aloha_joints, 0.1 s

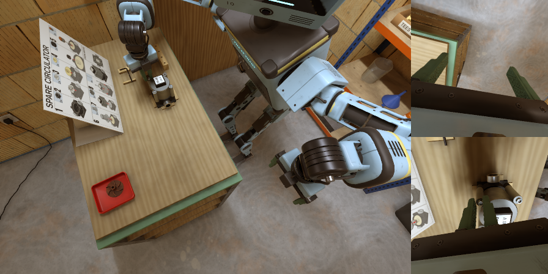R joints 137 33 -101 96 -73 89 145, 514 -150 145, -1 0 -100, -99 -12 1, 14. L joints 60 114 -12 121 119 -98 23, 307 463 231, 0 0 -100, 0 100 0, 110. Torso joints 404. Base. Camera 588 470 838, -21 -36 -91, -89 46 3
[1.039, 1.986, -0.206, 2.103, 2.077, -1.717, 0.409, 1.00, 2.387, 0.572, -1.755, 1.678, -1.272, 1.549, 2.523, 0.12, 0.404, 0.000, 0.000, 0.000]

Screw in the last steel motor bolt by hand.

[1.038, 1.984, -0.208, 2.104, 2.075, -1.716, 0.409, 1.00, 2.349, 0.570, -1.712, 1.667, -1.300, 1.582, 2.003, 0.21, 0.405, 0.000, 0.000, 0.000]
